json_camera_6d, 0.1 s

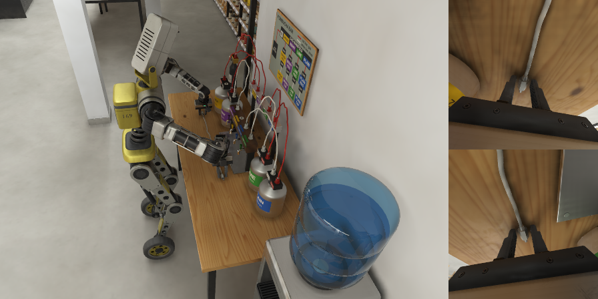R -10 140 1796, 3 90 43, 97 -13 19, 29. L -146 -247 2217, -10 52 85, -97 13 -19, 29. Base. Camera 1321, 4 -74 -67
{"right": {"position": [-0.010, 0.140, 1.796], "rotation": [-0.230, -0.414, 0.881, 0.973, -0.127, 0.194], "gripper": 0.029}, "left": {"position": [-0.146, -0.247, 2.217], "rotation": [0.211, 0.844, -0.493, -0.973, 0.131, -0.192], "gripper": 0.029}, "base": [0.000, 0.000, 0.000]}

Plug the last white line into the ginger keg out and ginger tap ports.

{"right": {"position": [-0.010, 0.140, 1.796], "rotation": [-0.230, -0.414, 0.881, 0.973, -0.128, 0.194], "gripper": 0.000}, "left": {"position": [-0.146, -0.247, 2.217], "rotation": [0.211, 0.844, -0.493, -0.973, 0.131, -0.193], "gripper": 0.000}, "base": [0.000, 0.000, 0.000]}
